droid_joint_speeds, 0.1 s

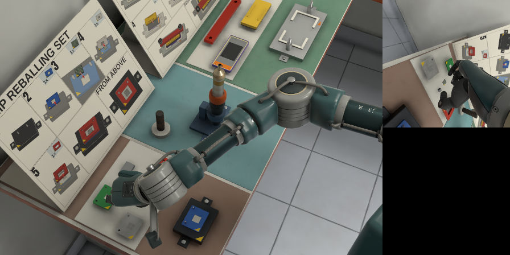R joints 81 -11 -94 72 47 -81 41, 537 231 819, 13 -41 -90, 78 60 -16, 30, tips 16 16 107, 16 78 108, 6 43 74, -10 40 66, -21 39 60. Torso joints 601. Base. Camera 55 549 1900, 41 -41 -82, -71 -70 0

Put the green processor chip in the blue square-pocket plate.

[-0.02, 0.23, 0.03, 0.23, -0.01, 0.33, -0.30, 0.70, 0.011, 0.012, 0.000, 0.000, -0.021, 0.000, 0.000, 0.000, 0.000, 0.000, 0.000, 0.000, 0.000, 0.000, 0.000, 0.000, 0.000, 0.000, 0.00]
